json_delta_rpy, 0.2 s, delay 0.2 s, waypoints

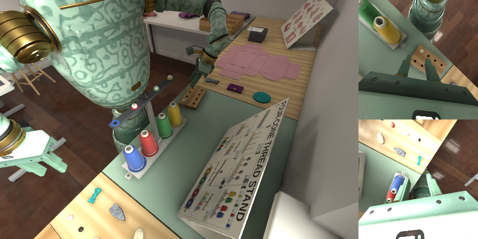R 289 -418 242, 1 2 -100, -74 -67 -2, 42. L 352 164 162, -40 -23 -89, -50 86 0, 36. Base. Camera 668 -369 604, -41 52 -75, 83 56 -6

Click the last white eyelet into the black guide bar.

{"right": {"position": {"x": 0.0, "y": -0.7, "z": 0.4}}, "left": {"position": {"x": -30.6, "y": 9.6, "z": -80.0}, "rotation": {"roll": 0.2, "pitch": -0.2, "yaw": -0.2}}, "base": {"forward": 0.2, "left": 0.4, "turn_left": 0.0}}
